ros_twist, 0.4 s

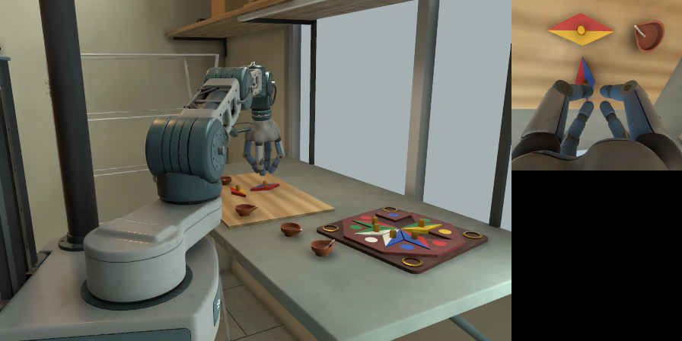R 335 688 70, 6 13 -99, 37 92 14, 24, tips 0 -22 158, 21 0 158, 0 21 158, -21 0 157. Base. Camera 175 -571 368, 10 97 -23, 99 -11 -2

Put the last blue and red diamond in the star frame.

twist: {linear: {x: -0.005, y: 0.011, z: -0.032}, angular: {x: 0.00, y: 0.00, z: -0.01}}
gripper: {position: 0.024}
thumb: {thumb_x: 0.000, thumb_y: 0.000, thumb_z: 0.000}
index: {index_x: 0.000, index_y: 0.000, index_z: 0.000}
middle: {middle_x: 0.000, middle_y: 0.000, middle_z: 0.000}
ring: {ring_x: 0.000, ring_y: 0.000, ring_z: 0.000}
cmd_vel: {linear: {x: 0.000, y: 0.000}, angular: {z: 0.000}}
